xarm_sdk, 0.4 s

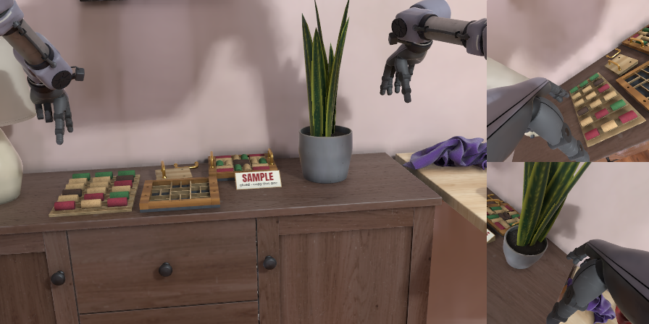R 301 -329 248, 0 1 -100, 100 0 0, 96, tips 15 -12 123, 26 105 124, 5 106 125, -16 106 122, -40 102 103. L 331 498 204, 0 0 -100, -100 0 0, 96, tips 15 12 123, 26 -105 124, 5 -106 125, -11 -40 66, -27 -37 60. Base. Camera -970 308 499, 94 -17 -29, -19 -98 -3
right.set_servo_cartesian([300.9, -328.7, 248.3, 179.8, -0.7, 90.1])
right.set_gripper_position(850)
right.move_thumb(15.0, -12.0, 123.1)
right.move_index(25.9, 105.4, 124.4)
right.move_middle(5.0, 106.3, 125.3)
right.move_ring(-16.1, 106.2, 121.7)
right.move_little(-39.7, 102.0, 103.2)
left.set_servo_cartesian([331.1, 497.7, 204.4, -179.9, -0.1, -90.0])
left.set_gripper_position(850)
left.move_thumb(15.0, 12.3, 123.0)
left.move_index(25.9, -105.4, 124.4)
left.move_middle(5.0, -106.2, 125.3)
left.move_ring(-11.3, -39.8, 66.3)
left.move_little(-27.0, -37.4, 60.0)
base.move(0.0, 0.0, 0.0)

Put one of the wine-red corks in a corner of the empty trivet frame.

right.set_servo_cartesian([301.2, -328.3, 248.5, 179.9, -0.9, 90.2])
left.set_servo_cartesian([331.2, 498.1, 204.6, -180.0, 0.0, -90.0])
left.move_thumb(15.0, 12.0, 123.1)
left.move_ring(-11.2, -39.8, 66.2)
left.move_little(-26.7, -37.5, 59.9)
base.move(56.2, -79.6, 4.0)
